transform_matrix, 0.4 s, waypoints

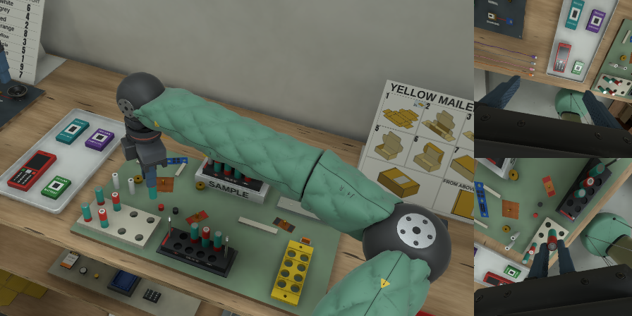R 701 59 992, 0 0 -100, -69 -73 0, 16. L 748 477 1112, 0 0 -100, 0 -100 0, 110. Camera 122 -286 1689, 70 19 -69, 33 -94 7
right matrix: 0.728 -0.686 0.003 0.701 -0.686 -0.728 0.000 0.059 0.002 -0.002 -1.000 0.992; gripper: 0.016
left matrix: 1.000 0.001 -0.002 0.748 0.001 -1.000 -0.002 0.477 -0.002 0.002 -1.000 1.112; gripper: 0.110

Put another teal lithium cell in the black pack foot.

right matrix: 0.727 -0.686 -0.001 0.691 -0.686 -0.727 -0.003 -0.014 0.001 0.003 -1.000 0.962; gripper: 0.000
left matrix: 1.000 0.001 -0.001 0.747 0.001 -1.000 -0.001 0.477 -0.001 0.001 -1.000 1.113
